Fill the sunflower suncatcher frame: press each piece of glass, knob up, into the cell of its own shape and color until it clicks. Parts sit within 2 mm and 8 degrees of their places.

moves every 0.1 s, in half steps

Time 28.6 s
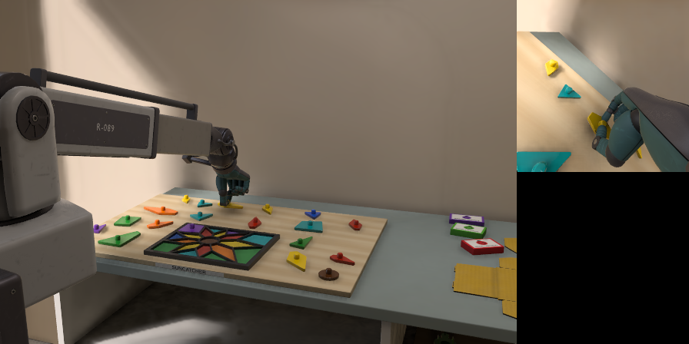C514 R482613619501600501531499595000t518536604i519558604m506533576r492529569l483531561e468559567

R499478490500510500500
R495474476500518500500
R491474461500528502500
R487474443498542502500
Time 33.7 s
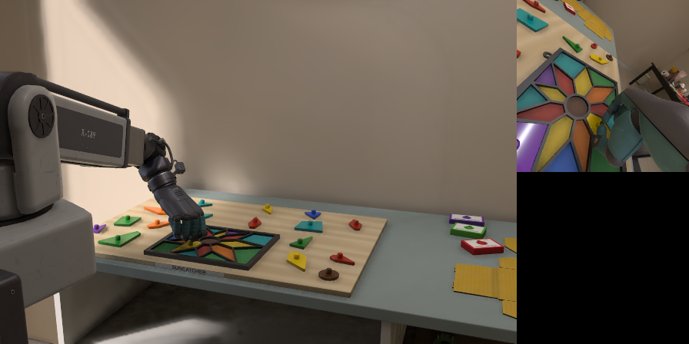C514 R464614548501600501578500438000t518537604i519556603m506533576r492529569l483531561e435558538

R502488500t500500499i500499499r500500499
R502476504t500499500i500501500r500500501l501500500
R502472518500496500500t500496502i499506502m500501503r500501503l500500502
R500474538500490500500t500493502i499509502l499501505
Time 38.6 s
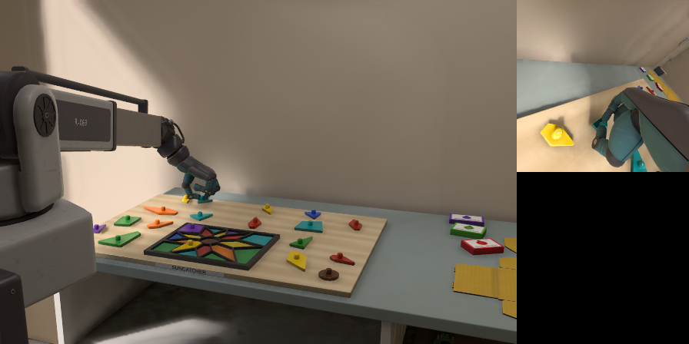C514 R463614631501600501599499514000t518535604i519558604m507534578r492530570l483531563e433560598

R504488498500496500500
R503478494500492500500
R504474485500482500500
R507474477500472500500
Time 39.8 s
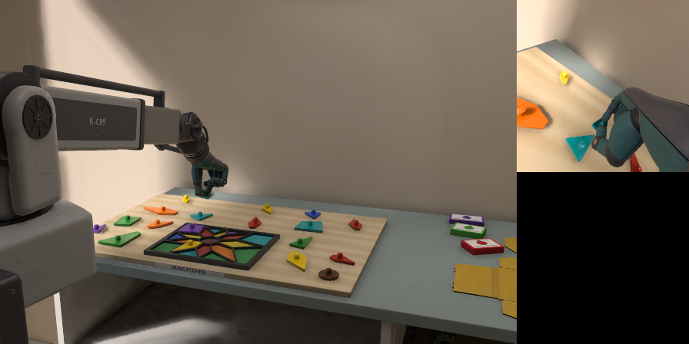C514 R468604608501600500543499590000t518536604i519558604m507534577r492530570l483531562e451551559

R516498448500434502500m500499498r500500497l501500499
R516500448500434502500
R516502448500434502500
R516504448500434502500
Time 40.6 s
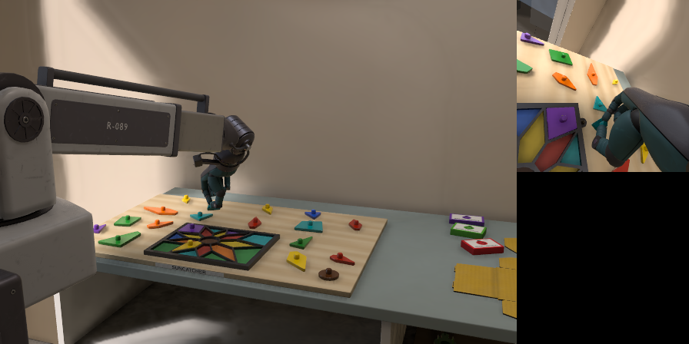C514 R475605585502600502449500586000t518536604i519558604m507533576r492530568l483531561e478551541

R515508452498440502500
R513508458498446502500
R510506469496456502500
R509506477496468500500
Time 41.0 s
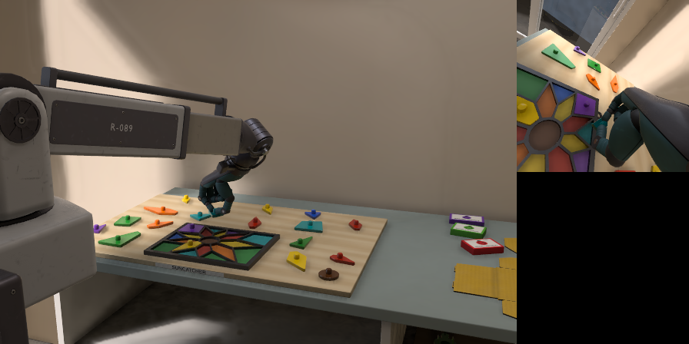C514 R477607577501600502422499562000t518536604i519558604m507533576r492530568l483531561e487553541

R504510485496480500500
R503516492498490500500t500501499i501497498
R502518498m500500501r499500500l500500502
R502516500m500501502
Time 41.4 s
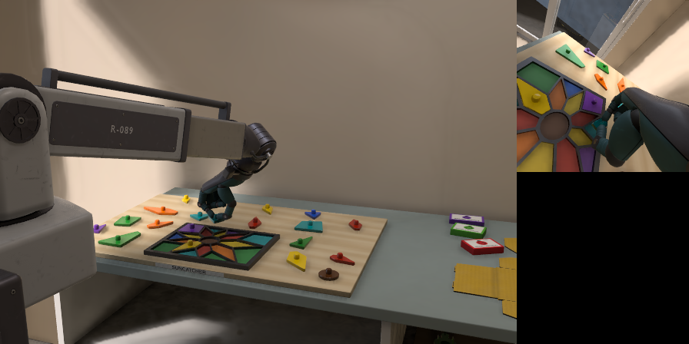C514 R477610576501600501418500557000t518536604i519558604m507533576r492530569l483531561e488555541

R502510500r499500501
R502508500l501501502
hold
hold
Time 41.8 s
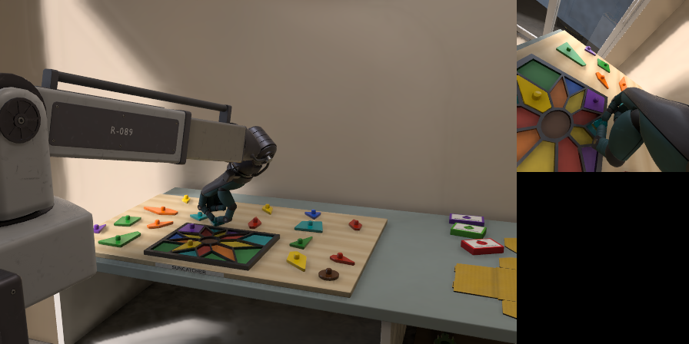C514 R477611575501600501418500557000t518536604i519558604m507534577r492530570l482531563e489557542

hold
R500506500498502500500
R498514500498504502500
R500516500
R502512500
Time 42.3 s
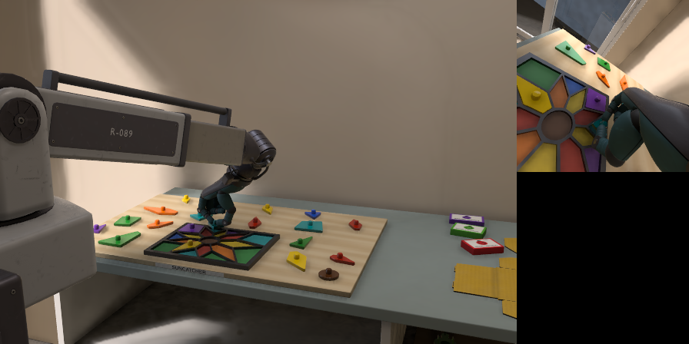C514 R477614575500600500419500559000t518536604i519558604m507534577r492530570l482531563e488559542

R502512500
R500512500
R500514500
R500516500
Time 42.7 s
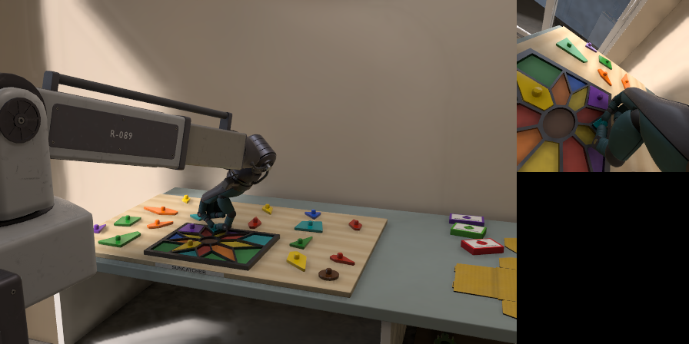C514 R477616575500600500419500558000t518536604i519558603m507534577r492530570l482531563e489561542

R502518500
R502522502
R500522502
hold
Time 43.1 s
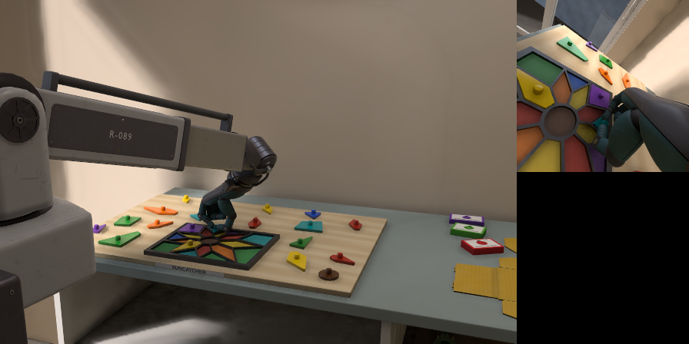C514 R477617575500600500419500559000t518536602i520559602m507534578r492530570l482531563e489562542

hold
R500508502t500501500m500500499r500500498l501500500
R500498502r500500497l501500499
R500490502
R500486500i500496499m500499499
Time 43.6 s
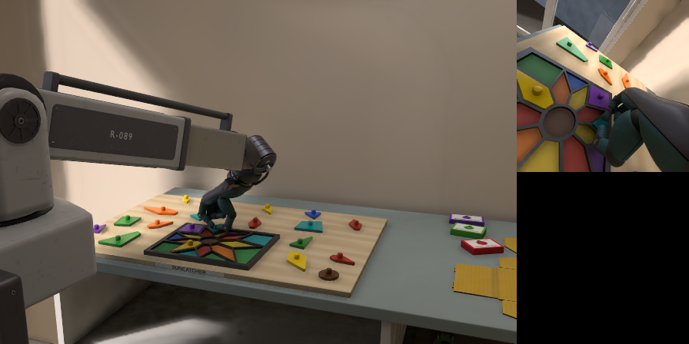C514 R477616575500600500419500558000t518536604i519559603m507534577r492530569l483531562e489561542

R500488500
Rt500502498
Rt500504498
hold
R500498502t499502499
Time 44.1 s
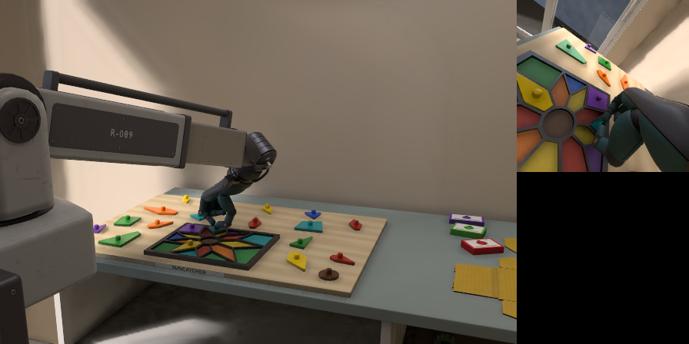C514 R477614575500600500419500559000t518537604i519556603m507533576r492530569l483531561e489559541

R500488502t500500499i500499500r500500499
R498476502t500499499i500501500r500500501l500500501
R487472506t500496500i499505501m500501503r500500503l500500502
R469472512500498500500t500493501i499508502m500502505l500501504
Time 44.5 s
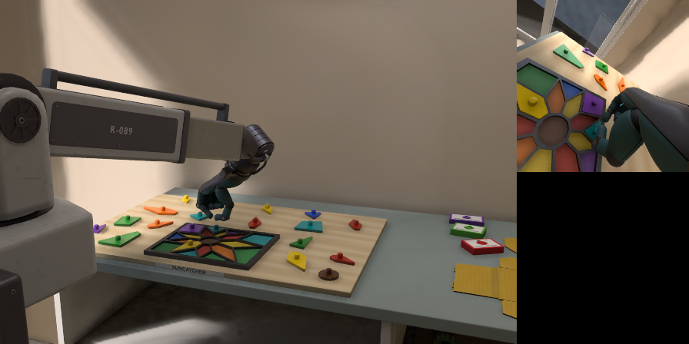C514 R475610576500600500419500558000t518534603i519558603m507533577r492530571l482531563e487556542

R448478520500496500500t500491502i499510503m499502505r500501503l500502504
R429482526500494500500t500494501i499508502m499502505r500501503l500502504
R413488532500494500500t500498500r499501503l500501502
R405492535502494500500m500501503r499501503l500500502
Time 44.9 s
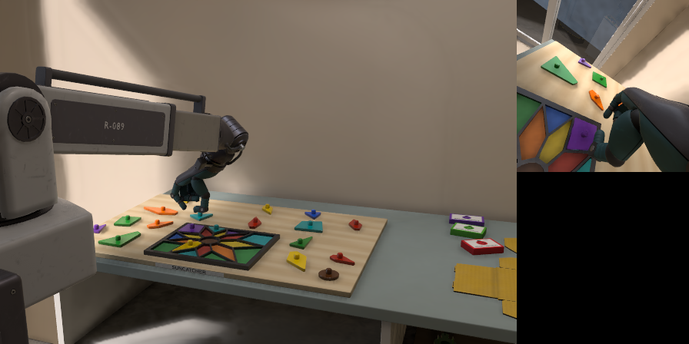C514 R458606582501600500416501555009t518527605i518567605m506536583r491531575l482532566e475552547

R403496535502494500500m500501503l500500502
R401498535500494502500r500500502
R402502537500494502500m500500502l500500502
R403504535502494502500r500500501
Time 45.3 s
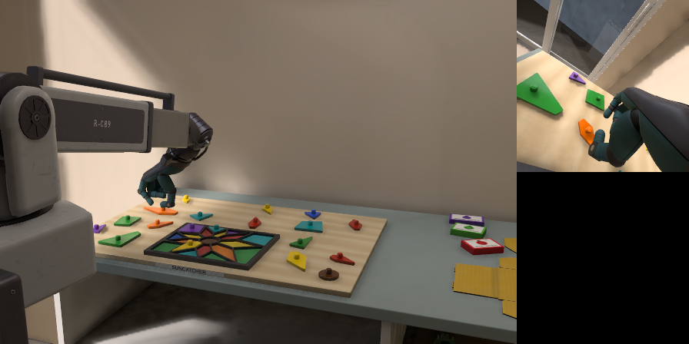C514 R437606590501600500414501551009t518528604i518568605m506536586r491531577l481532569e457552554

R411506532502496500500m500500501r500500501l501500502
R421508529500496500500
R438508523500496502500
R457510515502496502500l500500501
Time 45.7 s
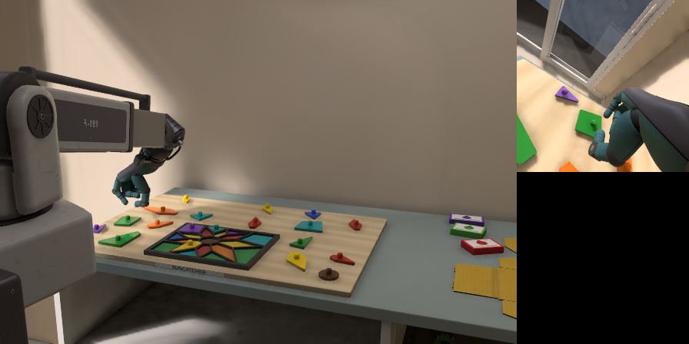C514 R421608596501600500412501548009t518528604i518568605m506536586r491532578l482532570e443553561

R477514509
R489516505
R498516502
R502514500
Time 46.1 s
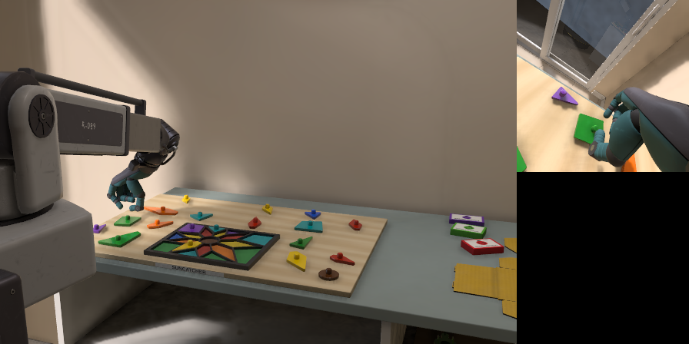C514 R418611597501600501412500548009t518528604i518568605m506536586r491532578l482532570e440556562

R502512500
R502508500
hold
hold
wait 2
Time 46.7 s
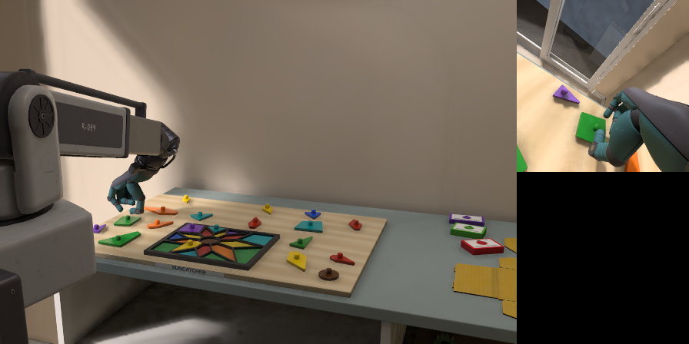C514 R418613597501600501412500548009t518528604i518568605m506536586r491532578l482532570e440558562

R504510500498500502500t500502500i500498500
R506520499t499505500i500495499
R506522499
R504518500t500503500i501495499
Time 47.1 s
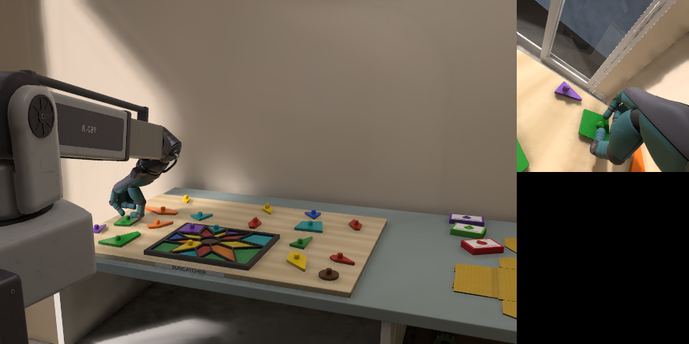C514 R418615597500600501412500548004t517531604i518565605m506536586r491532578l482532570e441561562

R502512500i501495499
Rt501501499i501495499
Rt500502500i500496500
Rt500503500i500501500
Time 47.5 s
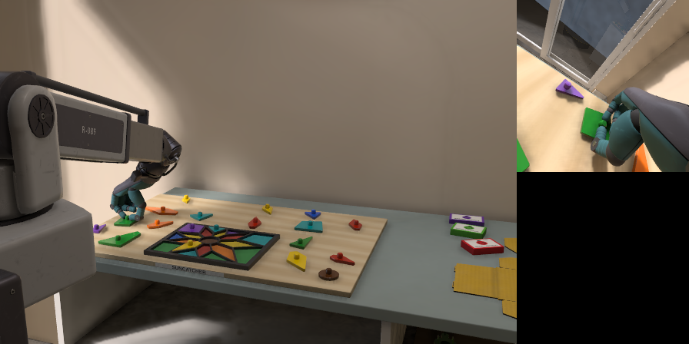C514 R418617597500600501412500548000t518533604i519559604m506536586r491532578l482532570e440562562

Rt500504500
Rt500501499i500498499m500500499r500500499l501500500
Rt500501499i500495499m500498496r500499496l501500497
Rl502499496
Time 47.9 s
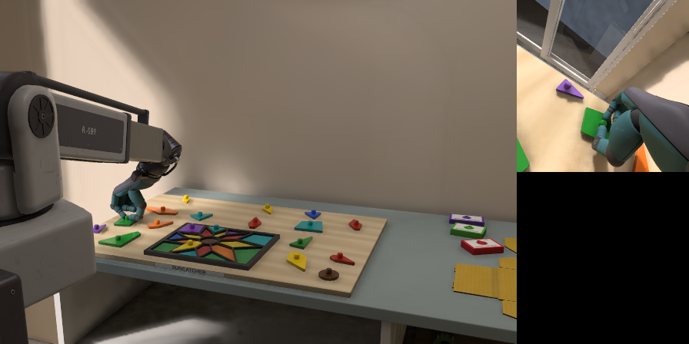C514 R418617597500600501412500548000t518535604i519559603m506536585r491531578l482532569e441562562

R502498500m500498496r500499496
R502496500t500502499m500498496r500499496l501499496
R502492500m500498496r500499496
R502486500i501496498m500499496r500499496l501500497
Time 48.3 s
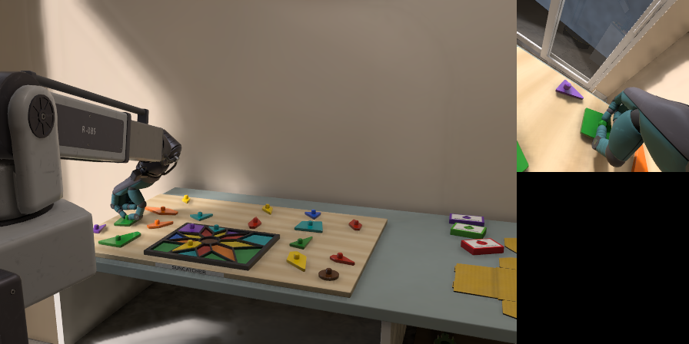C514 R418617597500600501412500548000t518536604i519558604m506533580r491530573l483531564e440561562

R502484500r500499496l501500498
R502486500
Rm500500498r500500496
hold
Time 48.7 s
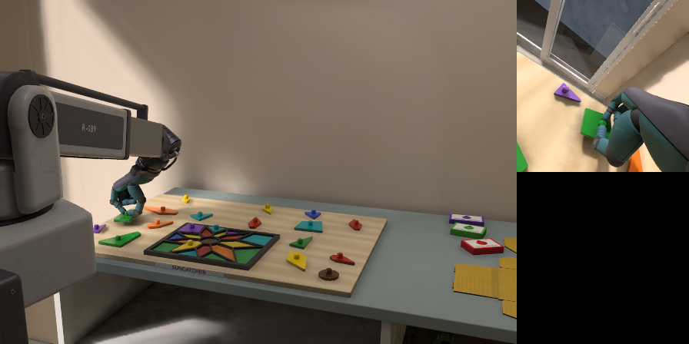C514 R418614597500600501412500548000t518536604i519558604m506533578r492529570l483531562e440559562

hold
R506488495
R511478489500502500500
R521472475500504500500
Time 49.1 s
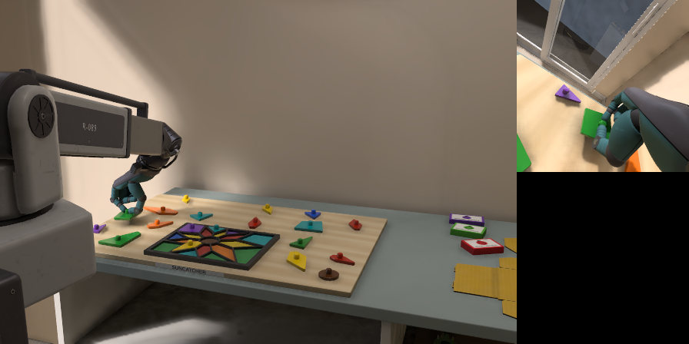C514 R419612596500600501412500548000t518536604i519558604m507533576r492529569l483531561e441557561

R532472460500504500500
R545474438498506500500
R556478423498510500500
R561486417500510500500
